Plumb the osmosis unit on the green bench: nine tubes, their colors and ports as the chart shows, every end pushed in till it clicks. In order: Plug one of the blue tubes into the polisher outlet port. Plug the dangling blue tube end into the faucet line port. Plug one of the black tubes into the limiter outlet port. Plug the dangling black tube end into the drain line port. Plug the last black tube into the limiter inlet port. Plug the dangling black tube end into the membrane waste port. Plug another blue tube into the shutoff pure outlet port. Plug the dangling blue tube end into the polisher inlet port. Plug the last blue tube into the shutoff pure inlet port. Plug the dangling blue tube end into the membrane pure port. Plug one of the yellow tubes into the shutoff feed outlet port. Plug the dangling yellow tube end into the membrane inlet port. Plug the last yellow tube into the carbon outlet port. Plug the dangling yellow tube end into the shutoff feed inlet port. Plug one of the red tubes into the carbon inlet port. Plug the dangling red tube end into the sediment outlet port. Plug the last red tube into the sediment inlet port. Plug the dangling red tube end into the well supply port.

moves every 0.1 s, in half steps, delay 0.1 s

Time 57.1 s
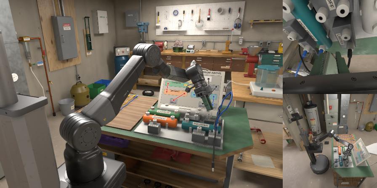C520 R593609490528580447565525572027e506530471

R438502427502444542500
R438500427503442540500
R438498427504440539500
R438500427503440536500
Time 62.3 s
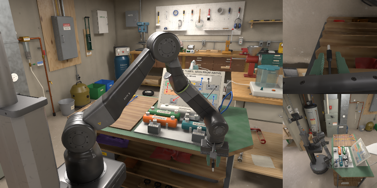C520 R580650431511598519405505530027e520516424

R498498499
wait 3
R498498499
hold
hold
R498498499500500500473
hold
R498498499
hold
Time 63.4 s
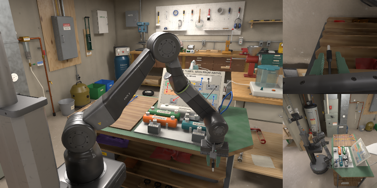C520 R580650431511598518405505530027e520516425

hold
hold
hold
hold
R498490499
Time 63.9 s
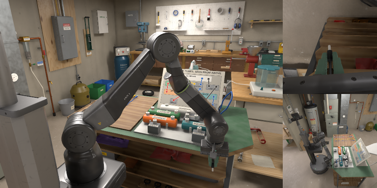C520 R580650430511598518405505530012e520516425

R498480499
R496466498
R496452498
R496438498
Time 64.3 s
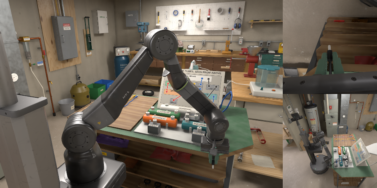C520 R580645430511598518405505530012e517514424

R496430498
R496424503503500499500
R496418507
R494410515505500498500
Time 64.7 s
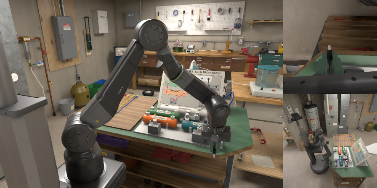C520 R579629430511597520405505530012e509506422

R492404523511502497500
R490404535516502495500
R486410550521502495500
R482430570529502493500
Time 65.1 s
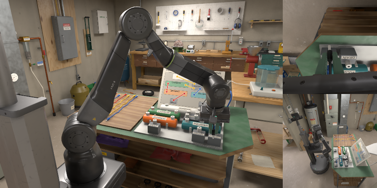C520 R578608437515595528405505532012e496497420

R479454587535504490500
R478482593538504489500
R479506589538504489500
R485522569532502492500
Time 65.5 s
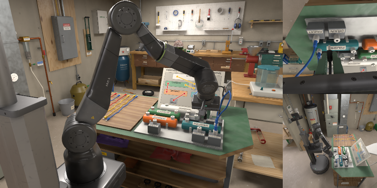C520 R574601456522583551407503536012e487493420

R489532544521502495500
R493538521511502497500
R494536506
R496524500
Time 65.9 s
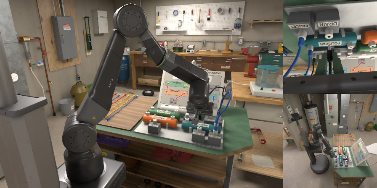C520 R572608464526575561407502537012e491495422

R498516499
hold
hold
R496498500
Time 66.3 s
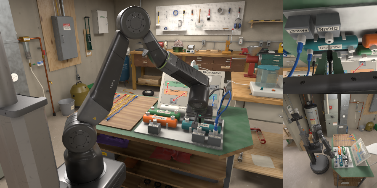C520 R572611464526575561407501537012e494496422

hold
hold
hold
R500504500
R500510500
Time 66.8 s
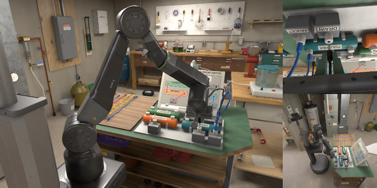C520 R572611464526575561407502537012e494496422

R500512500
R498512499
R497512501
R497508501
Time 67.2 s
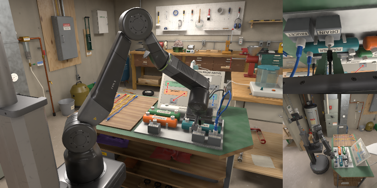C520 R572613464526575561407501537012e496497422

R497508501499500502500
hold
hold
R499506502
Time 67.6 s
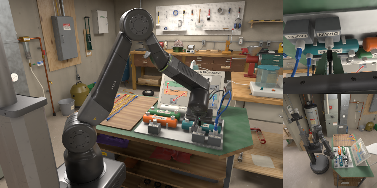C520 R572615464525575561407501537012e497498423

R499512502
R499514502
R499514502
R499516502
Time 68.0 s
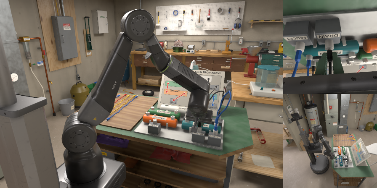C520 R572616464525575561407501537012e498499423

R499520502
hold
hold
R499506502
R499500502498500499515
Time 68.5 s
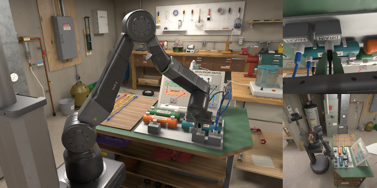C520 R572617464525575562407501537012e499499423

hold
R499500502500500500500
hold
hold
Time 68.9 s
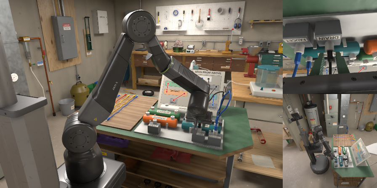C520 R572618464525575561407501537027e499499423

hold
R498498499
R498496499
R497492494
R492484489
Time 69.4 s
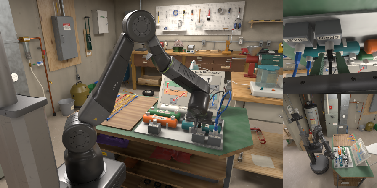C520 R572617464525575561407501537027e499499423

R487474479
R480464473497500501494
R465464481495500502500
R445474497491500504500
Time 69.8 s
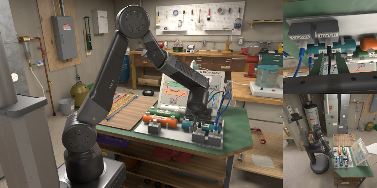C520 R569611460525576560407501537027e494496420

R422490521484500507500
R405502539479500509500
R394510551476500510500
R389514556474500511500
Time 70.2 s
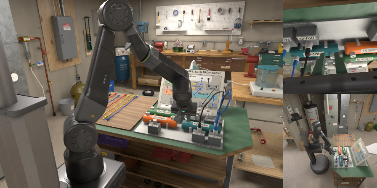C520 R551610465521584550407500538021e480490423

R389514556474500511500
R388514555475500512500
R387512556475500512500
R387510556475500512500
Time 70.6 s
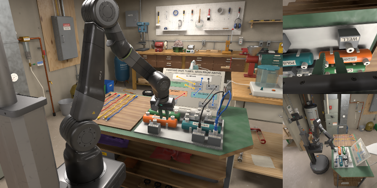C520 R526613478513594532407500537021e467487429

R388506555475502512500
R389504553475502512500
R388504555475500512500
R389502556475500512500
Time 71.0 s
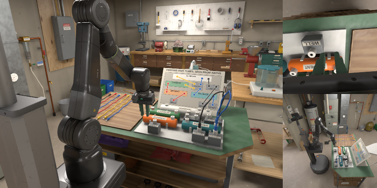C520 R501614490506599513407501538021e458487436

R389500556474502513500
R388500555474502513500
R387500556474500513500
R387500556476500514500
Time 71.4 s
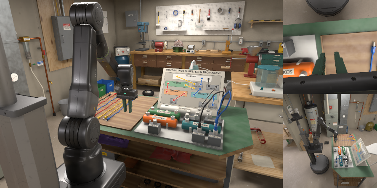C520 R477615503499600493407501538021e451489446

R388500555476502514500
R388500555474502513500
R389502556474502513500
R389508556474502513500
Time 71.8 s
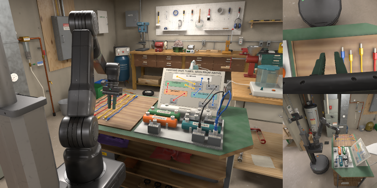C520 R452615515491596474408501538021e443496460

R392514555476500514500
R392518555476500514500
R392520555474502513500
R392520555474502513500
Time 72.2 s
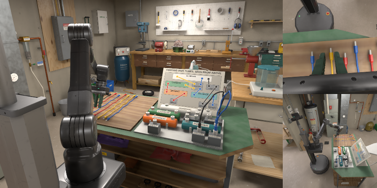C520 R427618527483588456407501538021e433507477

R392520555476502514500
R395520554476502514500
R404518550477502513500
R417516543480502512500
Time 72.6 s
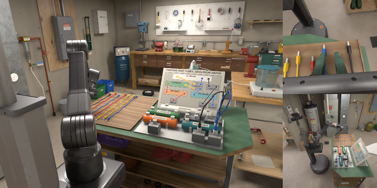C520 R406622538477578442408501538021e423526493

R442510530485502510500
R467506518492502507500
R486502508
hold
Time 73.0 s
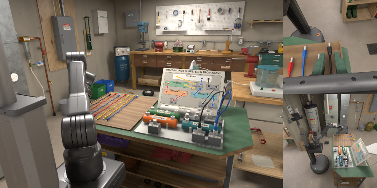C520 R392625545473570434408501538021e417541501

R500498500501500503500
R503498499
hold
hold
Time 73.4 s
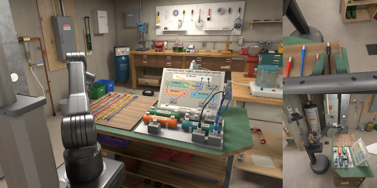C520 R392625546473570434408500539021e417542501

hold
hold
R504498497
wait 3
R499504490
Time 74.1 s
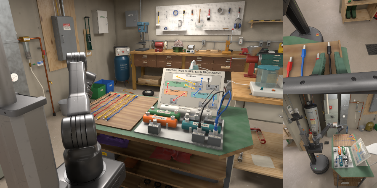C520 R392625546472570434408500539021e417542501

R497512485
R494520481
R493526476
R492528473
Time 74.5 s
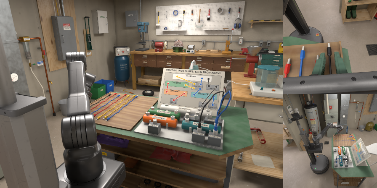C520 R391628544472570434408500539021e416541501

R494528474
R495522479
R497514485
R498506492
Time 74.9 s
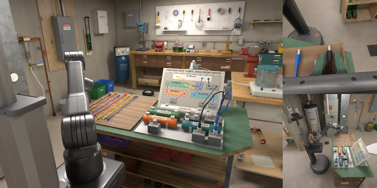C520 R390634539472569434408500539021e415540500

hold
hold
R502498496500500500479
hold
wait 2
